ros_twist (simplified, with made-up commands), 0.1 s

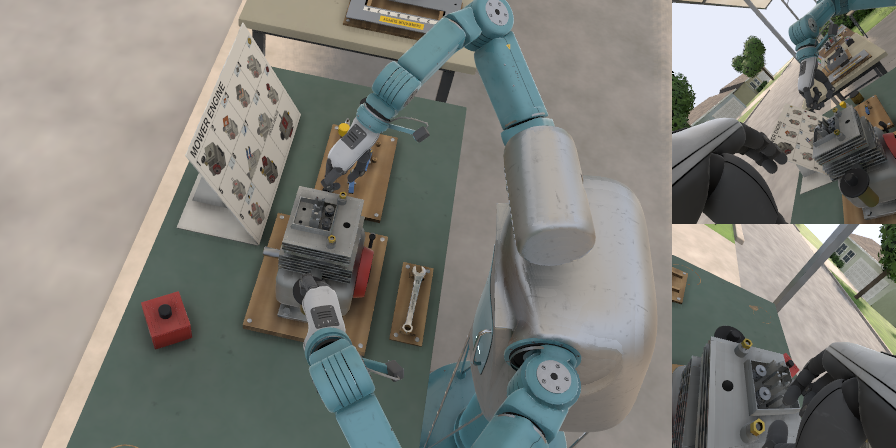R 479 -136 1043, 3 3 -100, 69 73 4, 10, tips 17 30 106, 17 65 108, 7 44 66. L 479 211 1128, 13 -32 -94, -35 87 -34, 82, tips 15 2 125, 21 -96 126, 4 -96 125. Base. Camera 459 779 2169, 1 -59 -81, -99 -14 9

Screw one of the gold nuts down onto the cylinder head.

right_twist: {linear: {x: 0.000, y: 0.000, z: 0.000}, angular: {x: 0.00, y: 0.00, z: 0.00}}
right_gripper: {position: 0.009}
right_thumb: {thumb_x: 0.000, thumb_y: 0.000, thumb_z: 0.000}
right_index: {index_x: 0.000, index_y: 0.000, index_z: 0.000}
right_middle: {middle_x: 0.000, middle_y: 0.004, middle_z: 0.016}
left_twist: {linear: {x: 0.000, y: 0.000, z: 0.000}, angular: {x: 0.00, y: 0.00, z: 0.00}}
left_gripper: {position: 0.082}
left_thumb: {thumb_x: 0.000, thumb_y: 0.000, thumb_z: 0.000}
left_index: {index_x: 0.000, index_y: 0.000, index_z: 0.000}
left_middle: {middle_x: 0.000, middle_y: 0.000, middle_z: 0.000}
cmd_vel: {linear: {x: 0.000, y: 0.000}, angular: {z: 0.00}}
